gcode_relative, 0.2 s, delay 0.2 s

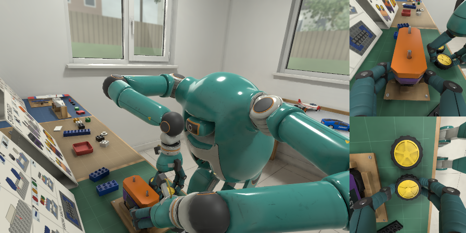R 361 90 820, 0 -1 -100, -100 0 0, 46, tips 0 -32 145, 12 30 146, -12 31 147. L 475 155 856, 0 -82 -58, -100 1 -1, 45, tips 0 32 145, 12 -30 146, -12 -30 146. Base. Camera 710 515 1255, -61 -73 -31, -78 63 6

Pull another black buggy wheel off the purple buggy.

T1 G91 G1 X0.0 Y0.0 Z0.0 A0.0 B0.0 C0.0 S52.4
T1 M100 (thumb) 0.0 -11.4 1.3
T1 M100 (index) 0.0 9.2 1.1
T1 M100 (middle) 0.0 10.1 1.1
T2 G91 G1 X0.0 Y0.0 Z0.0 A0.0 B0.0 C0.0 S30.3
